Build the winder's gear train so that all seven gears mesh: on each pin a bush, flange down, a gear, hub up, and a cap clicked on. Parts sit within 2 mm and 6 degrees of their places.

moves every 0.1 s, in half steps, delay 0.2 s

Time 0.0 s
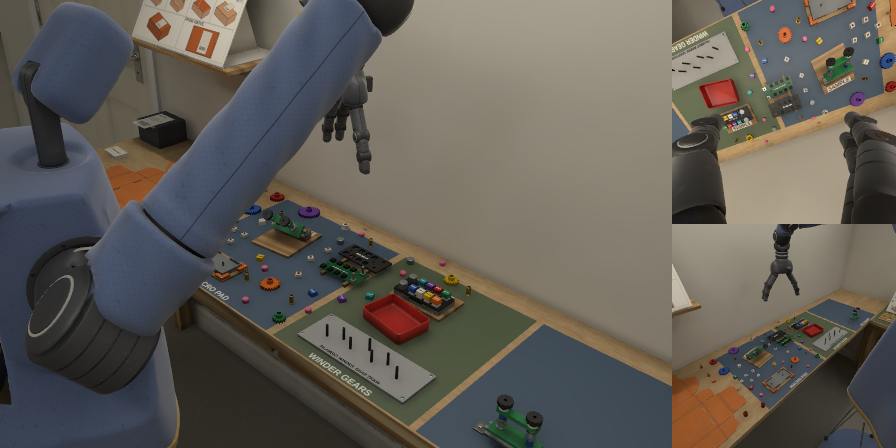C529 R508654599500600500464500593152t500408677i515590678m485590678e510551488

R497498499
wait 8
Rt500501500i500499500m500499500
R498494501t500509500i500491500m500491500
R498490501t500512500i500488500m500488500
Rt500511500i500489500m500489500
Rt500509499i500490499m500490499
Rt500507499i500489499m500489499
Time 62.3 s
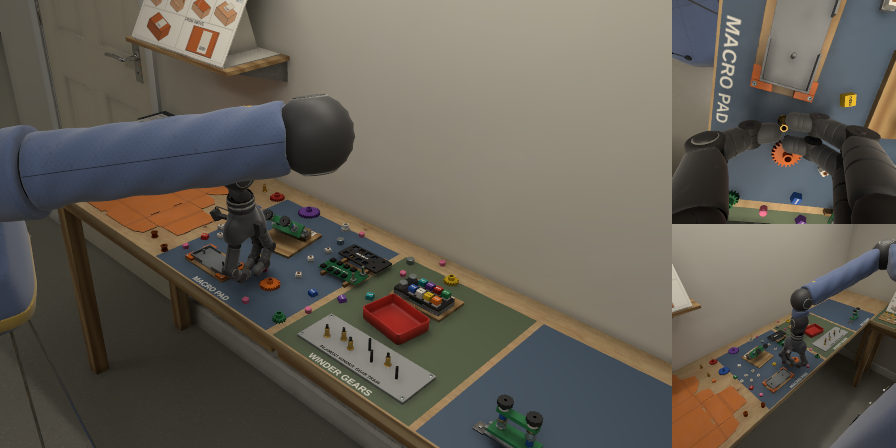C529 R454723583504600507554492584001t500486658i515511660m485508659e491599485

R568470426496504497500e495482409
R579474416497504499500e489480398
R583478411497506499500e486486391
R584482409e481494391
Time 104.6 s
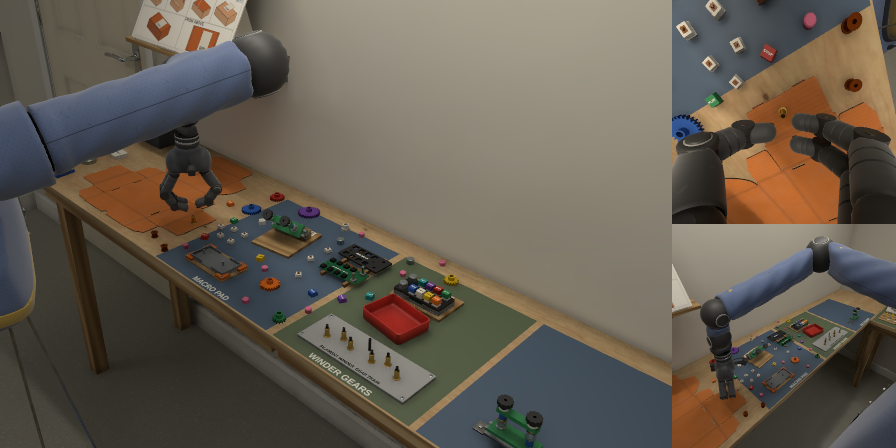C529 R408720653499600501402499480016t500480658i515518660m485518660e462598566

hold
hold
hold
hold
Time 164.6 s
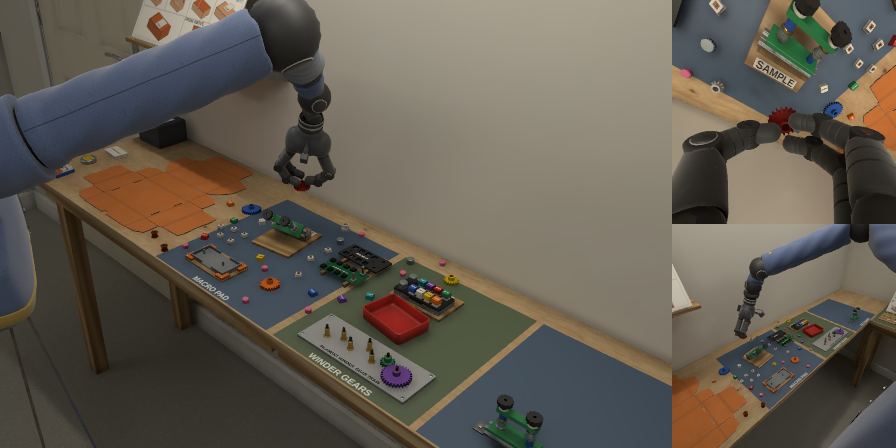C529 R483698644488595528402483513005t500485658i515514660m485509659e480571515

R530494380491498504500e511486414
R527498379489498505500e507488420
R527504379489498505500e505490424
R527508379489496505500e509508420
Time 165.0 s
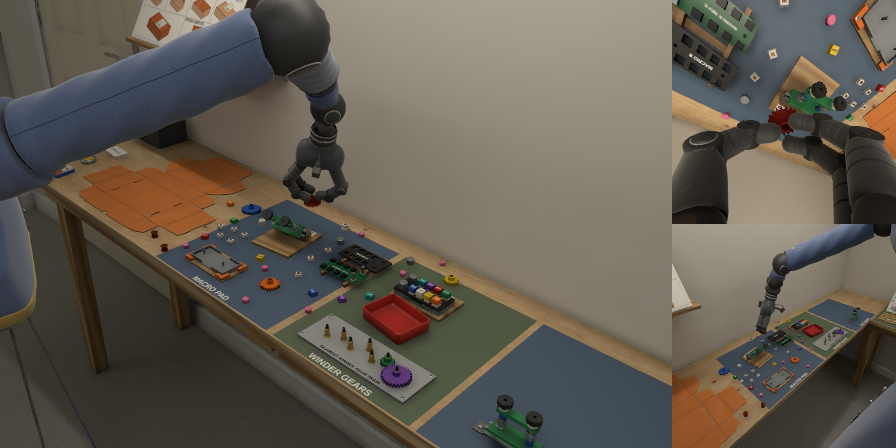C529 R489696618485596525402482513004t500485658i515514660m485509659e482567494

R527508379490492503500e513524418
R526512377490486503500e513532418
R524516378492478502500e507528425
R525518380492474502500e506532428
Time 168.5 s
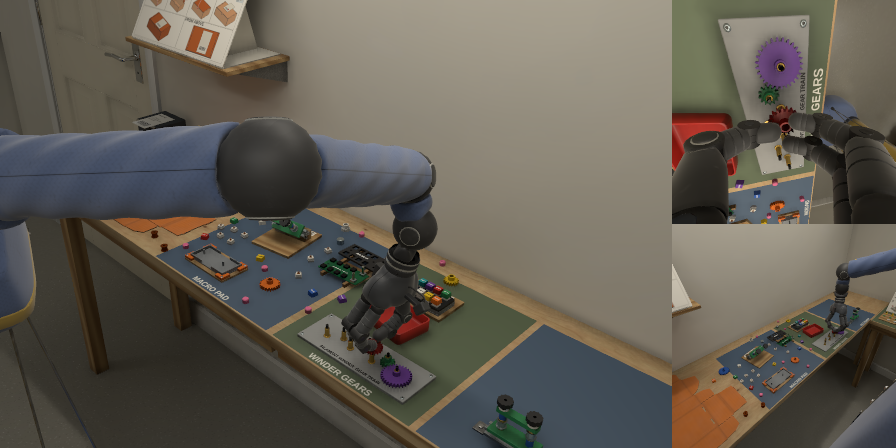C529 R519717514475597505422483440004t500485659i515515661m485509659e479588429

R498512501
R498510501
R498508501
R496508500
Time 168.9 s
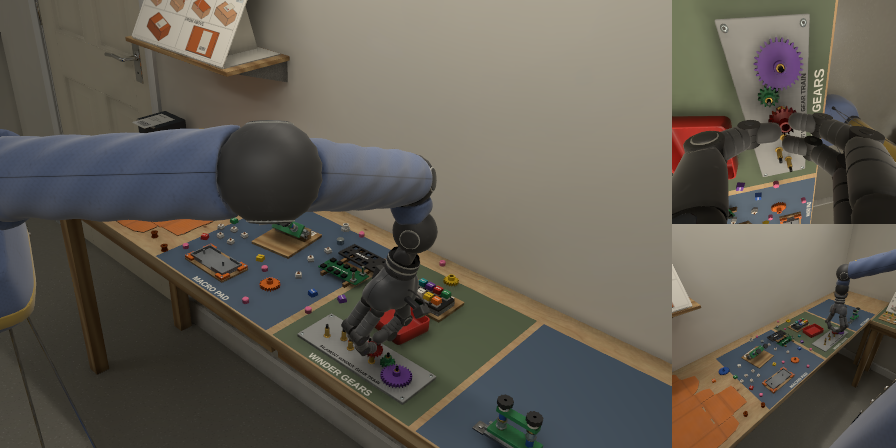C529 R519719514475597505422483440004t500485659i515515661m485509659e480589430

R496510500
R498510501
R498512501e505524502
R498512501e504532496
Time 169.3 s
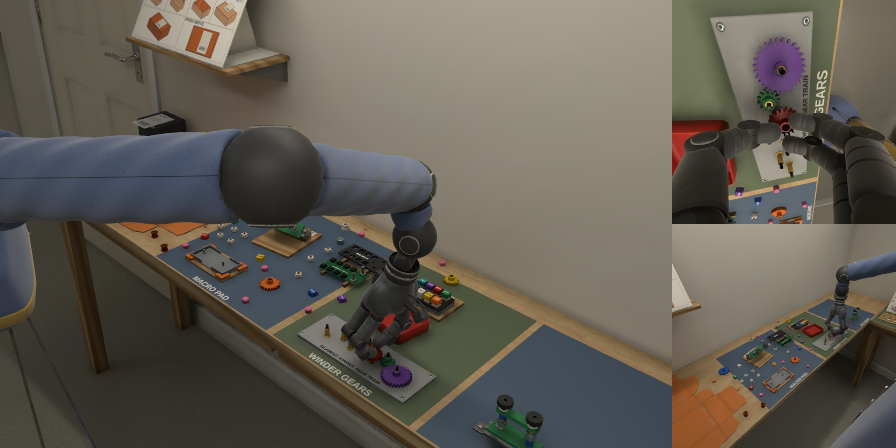C529 R519722514475597505422483440004t500485659i515515661m485509659e480591430

R497510499e504530500
R498504501e504516503
Re503512501
hold
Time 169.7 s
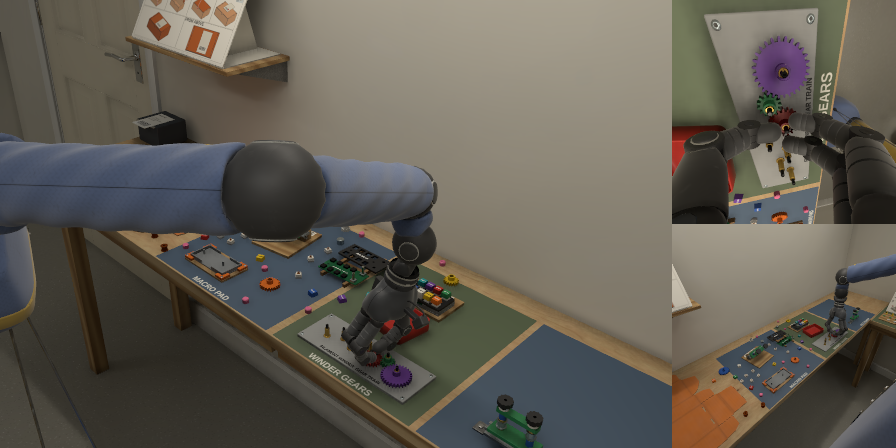C529 R519725514475597505422483440004t500485659i515515661m485509659e481595429

hold
hold
hold
hold
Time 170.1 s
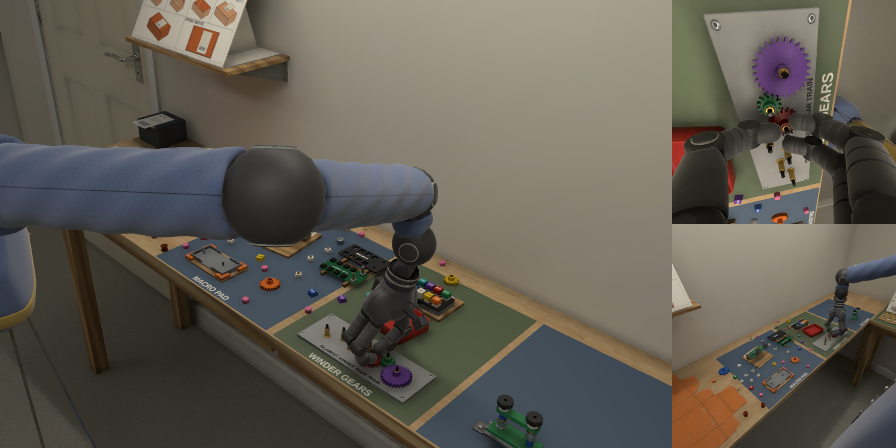C529 R519725514475597505422483440004t500485659i515515661m485509659e481595429

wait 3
Rt500501500i500498499
Rt500501500i500499500
Rt500498500i500501500m500502500
Rt500497500i500503500m500503500
Rt500495500i500505500m500505500
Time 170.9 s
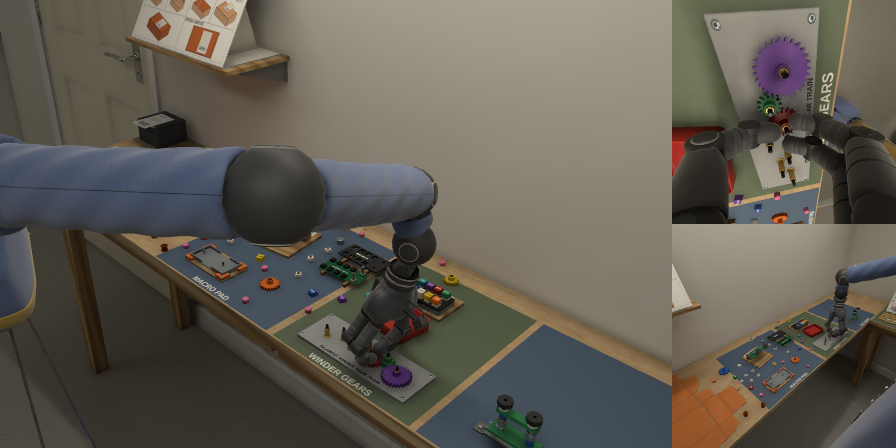C529 R519725514475597505422483440004t500485659i515515661m485509659e481595429

Rm500505500
Rt500498500i500501500m500505500
hold
hold
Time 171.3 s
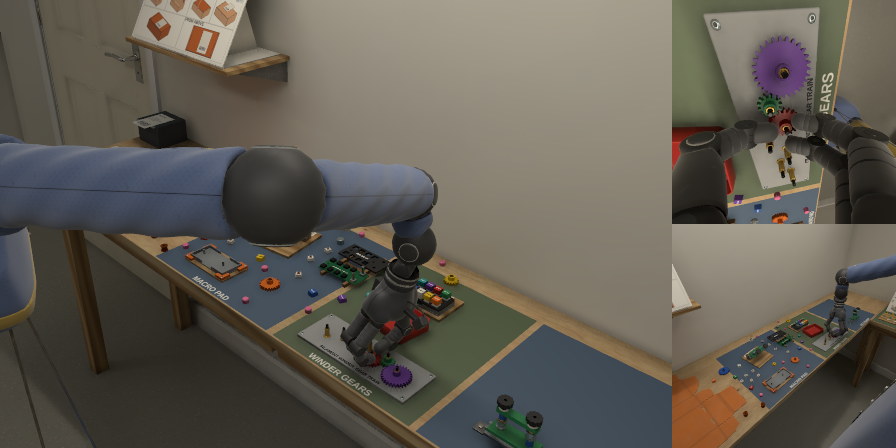C529 R519725514475597505422483440013t500481659i515519661m485514659e481595429

Rm500501500
R498488501
R498470501
R504452509499504498500t500498500i500502500m500503501
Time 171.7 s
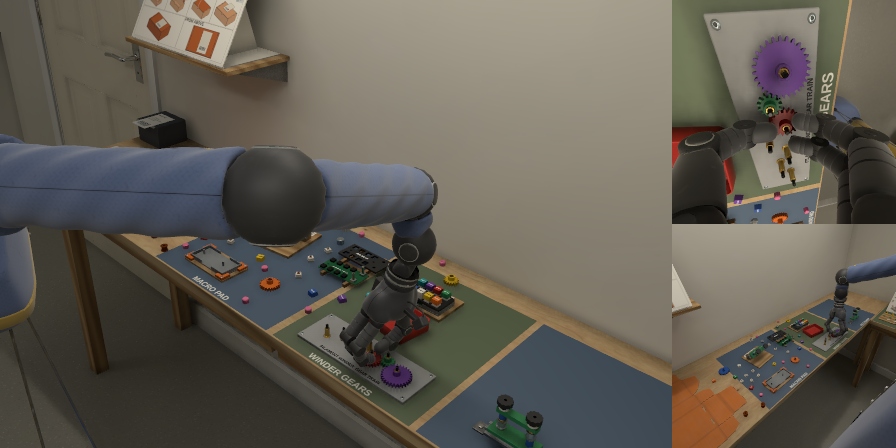C529 R519724514475597505422483440014t500481659i515518661m485516659e481595429

R517446525496512497500
R537450547494526496500
R554458572490544494500i500500499e522492567
R565466590489558492500e525494581
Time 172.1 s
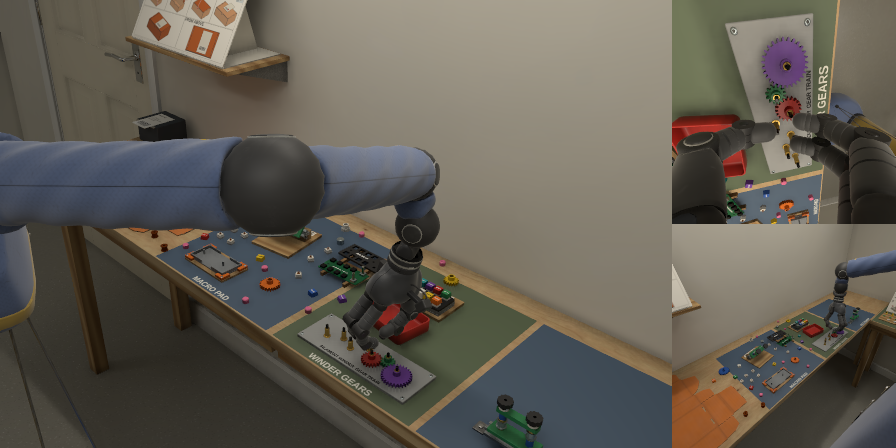C529 R523714519477597505416483448018t500479659i515520661m485519660e481591432

R565472599490568489500
R564478602492574488500
R561484604494578487500
R559494605494582487500
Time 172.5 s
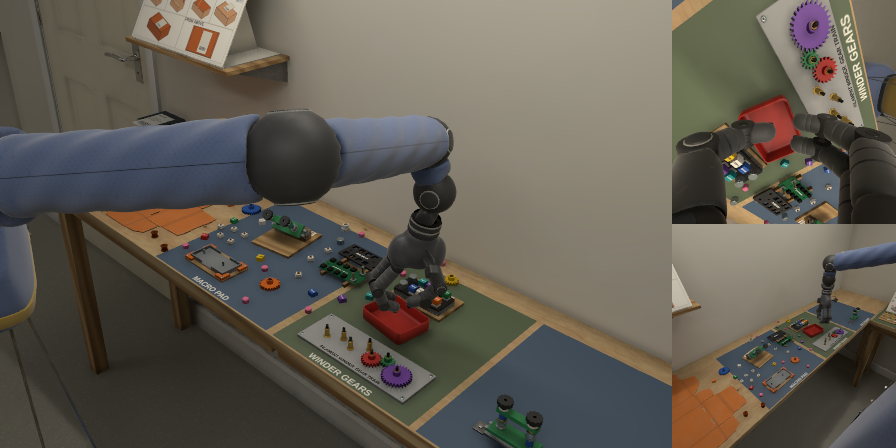C529 R538709539486599507401486494018t500479659i515519660m485519660e486591449

R560500606496584488500
R560508606499582489500e516534595
R561516604502578490500
R563522600503572492500
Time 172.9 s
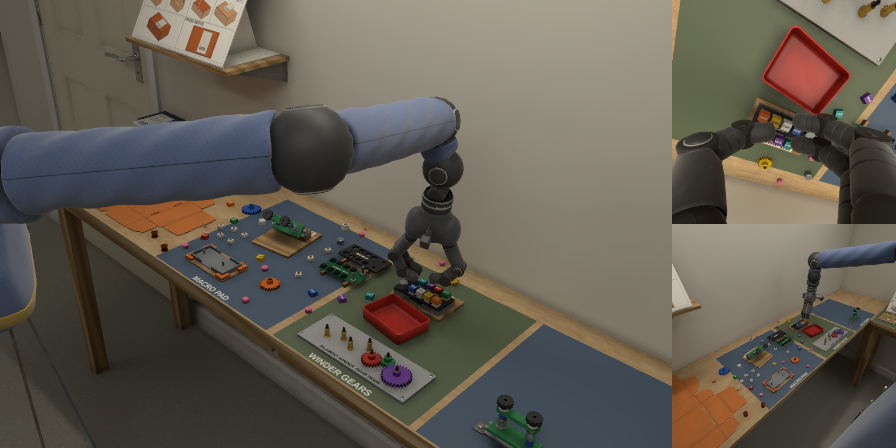C529 R551709561497600508414493551018t500479659i515519660m485519660e490597468

R564528593502564495500
R560532580503554496500
R549534563502540499500
R535538538502524499500
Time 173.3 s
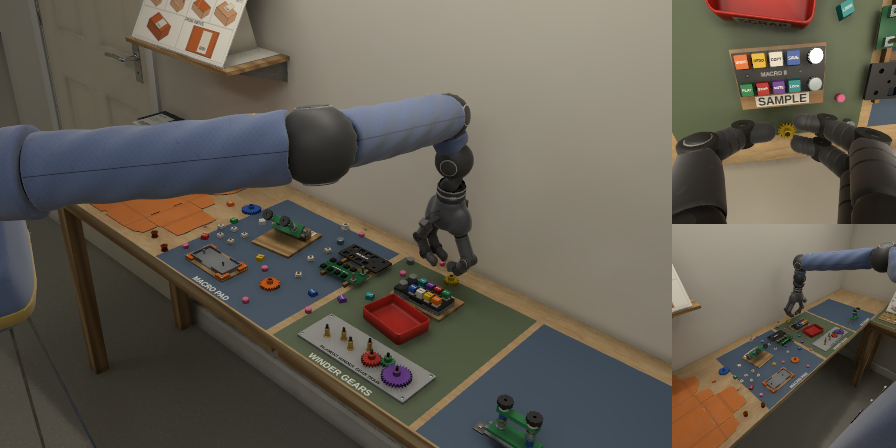C529 R565715581503600509447494585018t500479659i515519660m485519660e491606492

R515538517501510497500
R503530501
R498514496
R497502499
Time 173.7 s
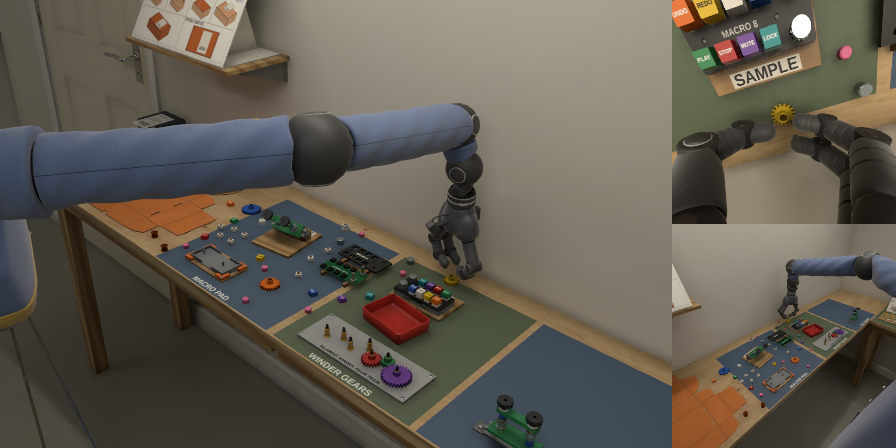C529 R570723586504600509457493590018t500479659i515519660m485519660e491613502

hold
hold
hold
hold
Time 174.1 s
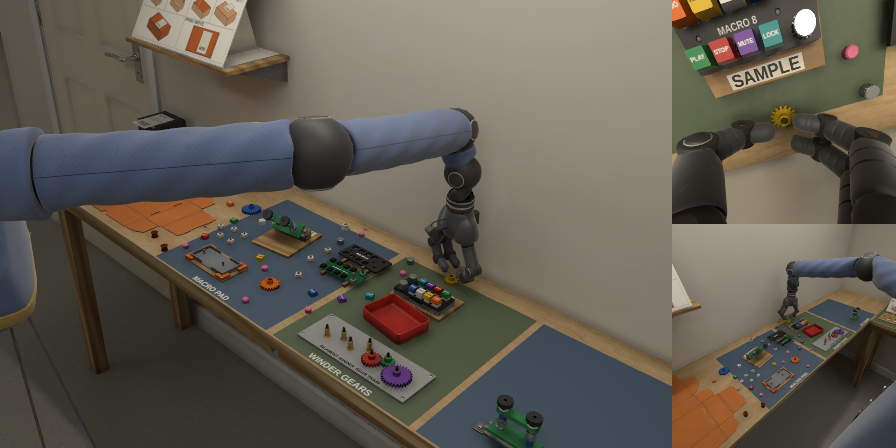C529 R570724586504599509456493590018t500479659i515519660m485519660e491614502

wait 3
R496496500
hold
R497496499
R497496499
hold
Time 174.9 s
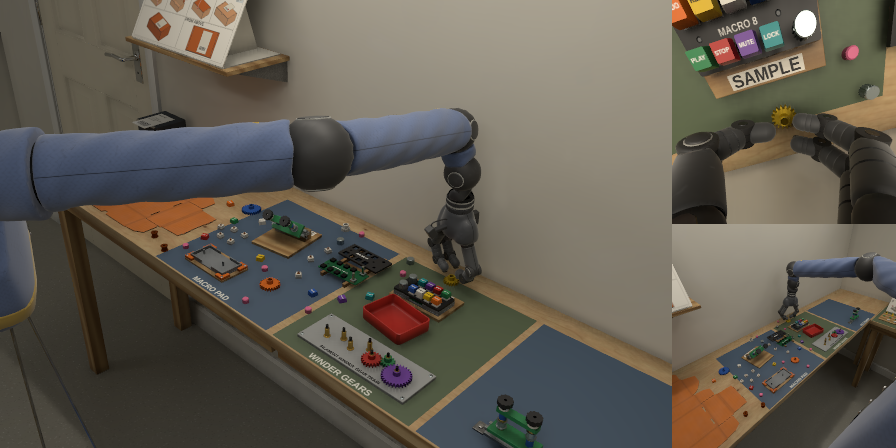C529 R570724586504599509456493590018t500479659i515519660m485519660e491614501

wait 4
R496504502500504500500t500502499i500499500m500499499
R497512504500508500500m500498499
R497516504t500505500i500495500m500495500
R496512502
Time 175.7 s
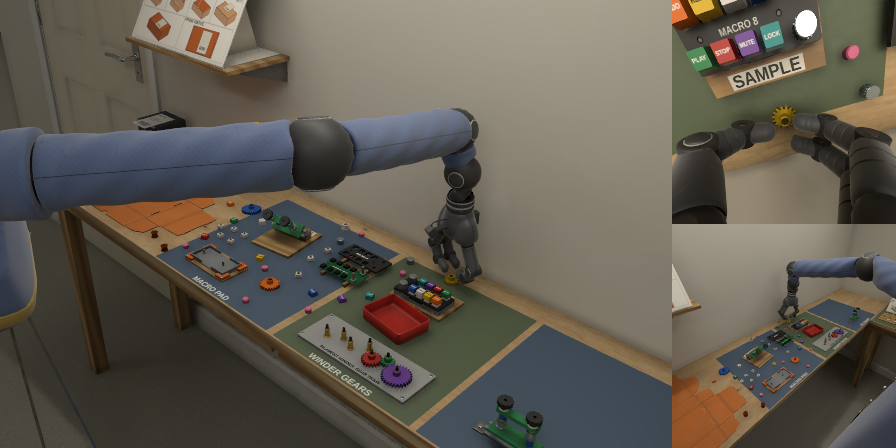C529 R570725586504599509458493591017t500479658i515519660m485519660e491615502

R497506499499502498500t500504500i500495500m500496500
R497500499t500503500i500495500m500495500
Rt500498500i500501500m500495500
Ri500501500m500495500
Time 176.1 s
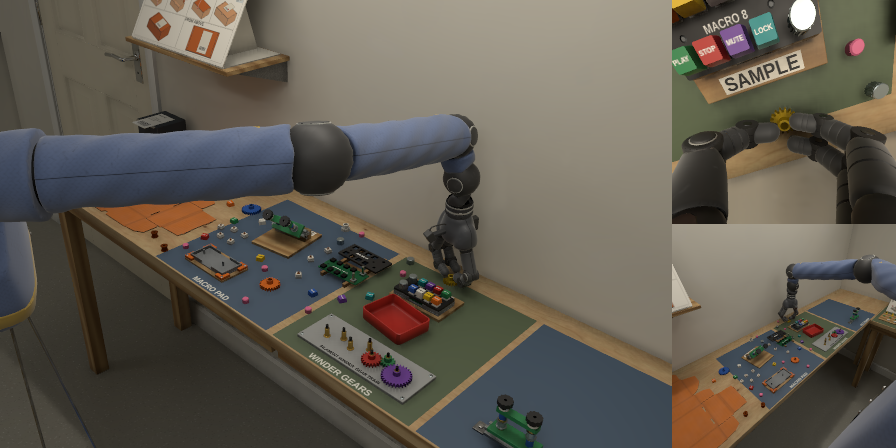C529 R570727586505599509460494592008t500484659i515515660m485514660e491616502

Rm500495500
Rt500502499i500498499m500500499
Rt500503499i500497499
hold
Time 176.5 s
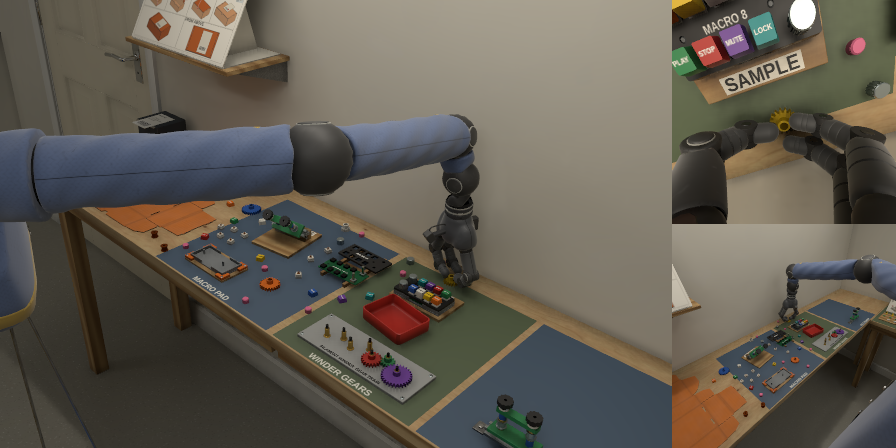C529 R570727586505599509460494592007t500482659i515515660m485508660e491616502

R496486500
R496478500e498490510
R498480501
hold
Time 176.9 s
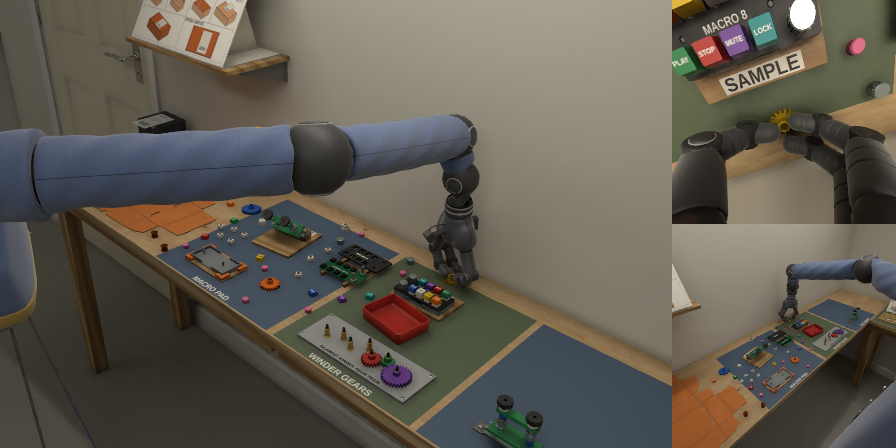C529 R570726586505599509460494592006t500484658i515514660m485510659e491615501

hold
hold
R496476500
R494454496500502500500
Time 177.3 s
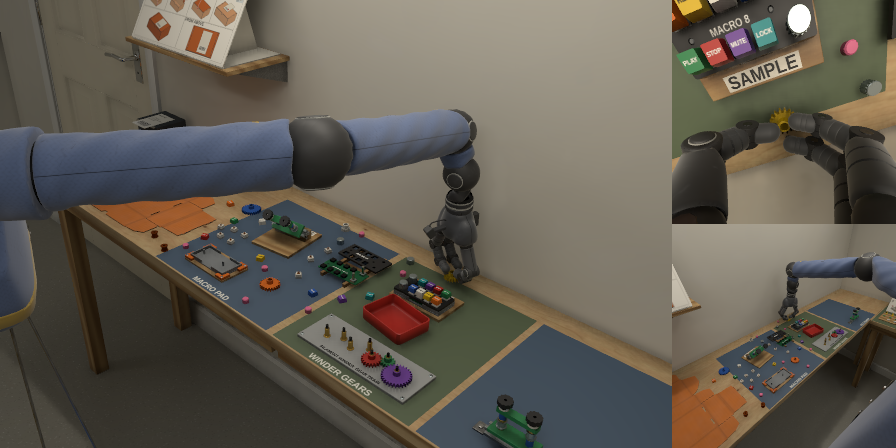C529 R570725586505599509460494592006t500484658i515514660m485510659e491614502

R480440479500518500500
R462442459499538503500e505462442
R448450436497554504500e504460422
R439460423496562502500e503474411
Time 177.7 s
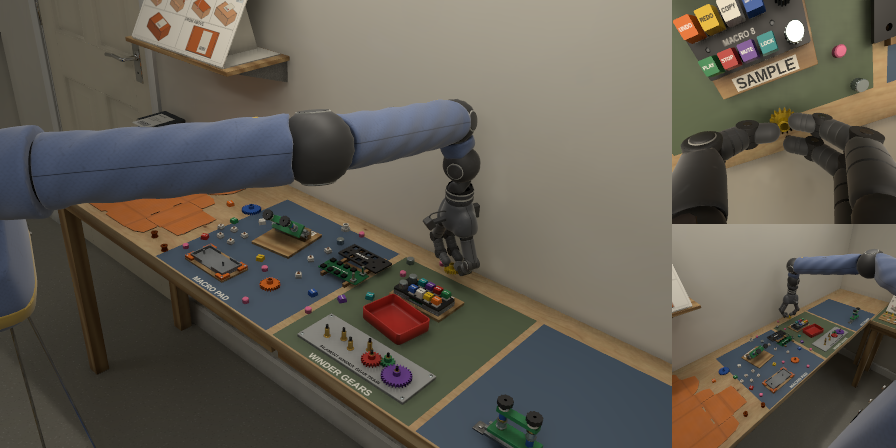C529 R567716583506599508469494595006t500484658i515514660m485510659e491607493

R434472412496566502500e500490397
R433478406496568502500e494472403
R430488401496570502500e487444415
R425494399498570501500e481440413
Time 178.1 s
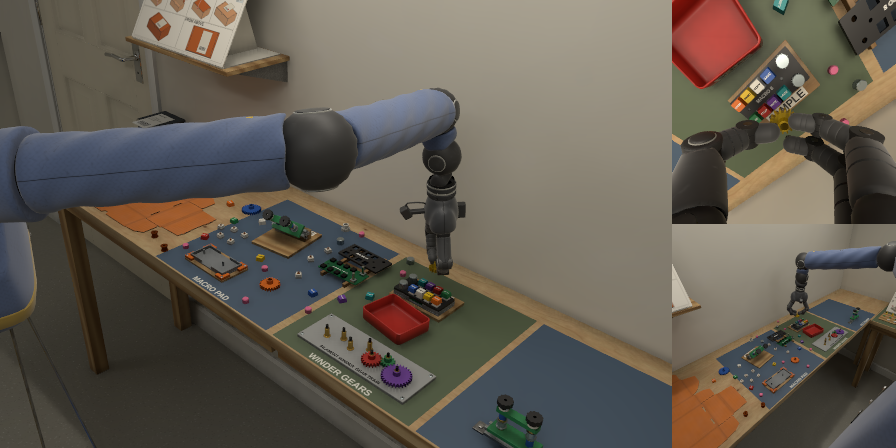C529 R555709566508600504513495599006t500484658i515514660m485510659e491600470

R421500396498568501500e479450412
R421506396500564500500e479472412
R421514401500558500500e479498410
R423520404500554500500e479520403
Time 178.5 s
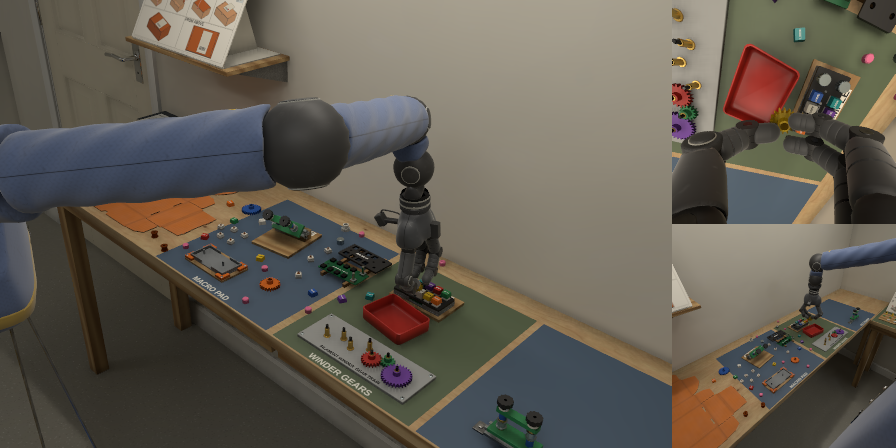C529 R540708545510600498559496581006t500484658i515514660m485510659e486589450

R429520417500546500500e479524414
R437518431500536500500e480522429
R452520453500524500500e485520447
R470524472501514502500
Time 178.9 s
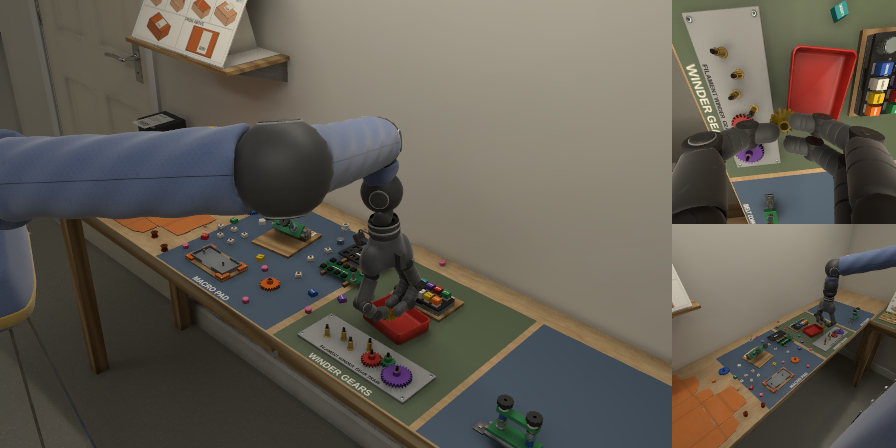C529 R525713526510599496584494554006t500484658i515514660m485510659e481592432

R485518487501506502500
R492508497
R496500500498500501500
hold
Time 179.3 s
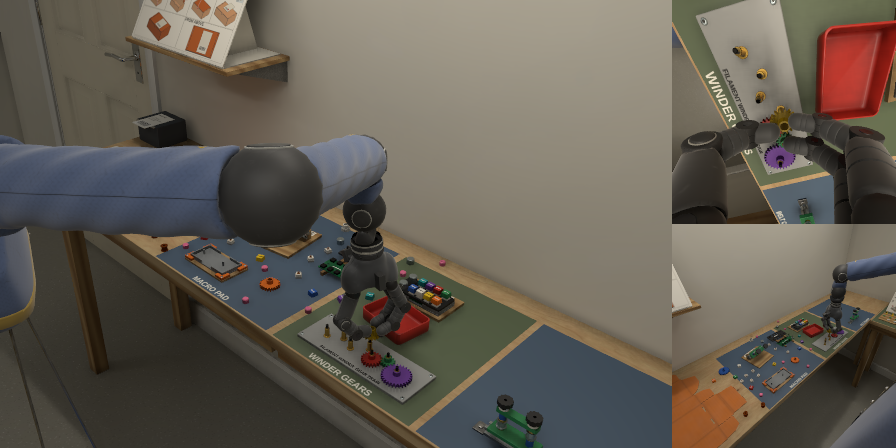C529 R520717520509599496589493546006t500484658i515514660m485510659e480595427

hold
hold
hold
hold
hold
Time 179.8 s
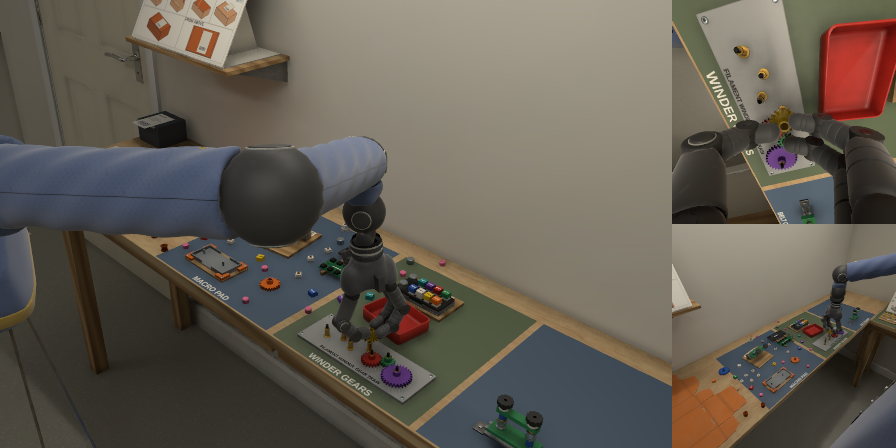C529 R520718520509599495589494546006t500484658i515514660m485510659e480595428

hold
hold
R499496503
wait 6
R496500500
R496502500
R496506500
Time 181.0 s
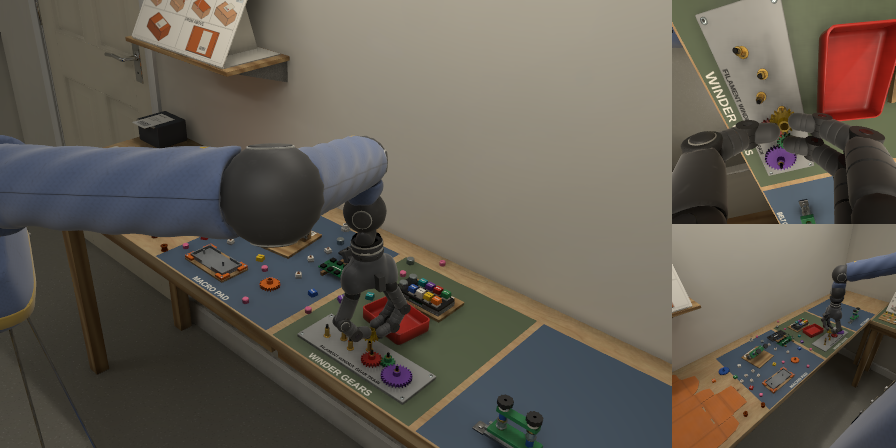C529 R520717520509599495589494546006t500484658i515514660m485510659e480595428

R496510502
R496510502
R498508501
R498506501
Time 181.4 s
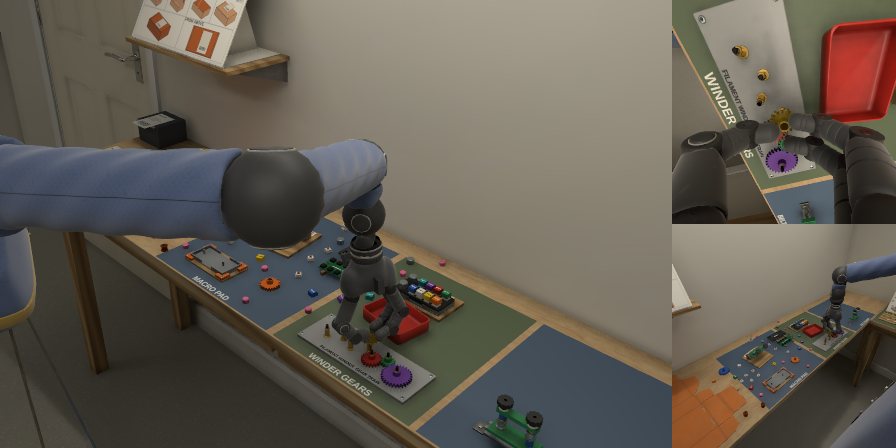C529 R519720520509600495589494546006t500484658i515514660m485510659e481596428

R498508501
R498512501
R498514501
R498512501
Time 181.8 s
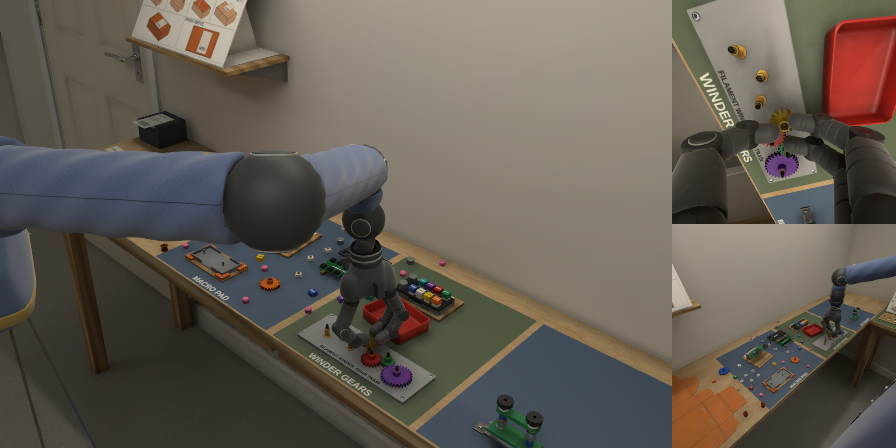C529 R520723520509599495589494546006t500484658i515514660m485510659e481598429

R496508502
R496504502
hold
hold
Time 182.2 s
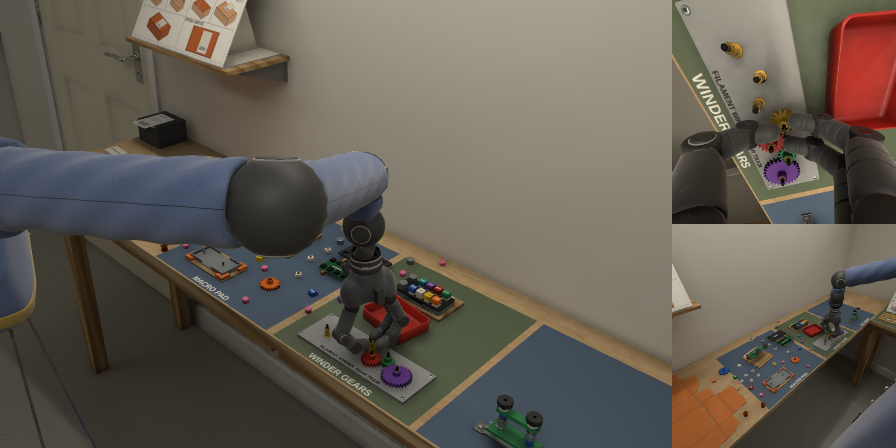C529 R519725520509599495589494546006t500484658i515514660m485510659e481599429

hold
Rt500501500
Ri500499500
Rt500499500i500501500
Rt500498500i500502500m500502500
Rt500497500i500503500m500504500
Rt500497500i500503500
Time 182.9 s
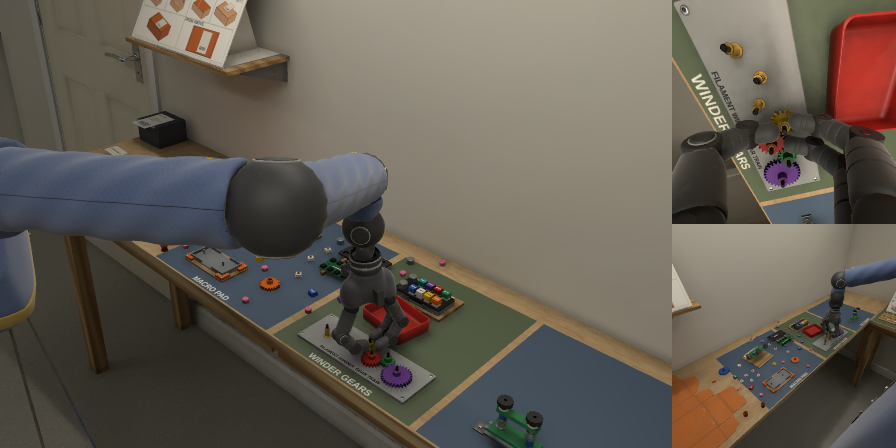C529 R519725520509599495589494546008t500483658i515515660m485510659e481599429

Rt500499500i500502500m500504500
Rm500503500
Rm500503500
Rm500502501
